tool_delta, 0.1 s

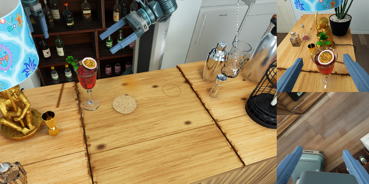R -416 541 875, 0 100 0, -89 0 46, 80. L -72 410 625, -79 45 -43, -48 0 88, 80. Camera 1688, 5 72 70, 100 -7 0

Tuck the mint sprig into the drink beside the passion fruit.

R500500500500500500500 L493501475499502500500
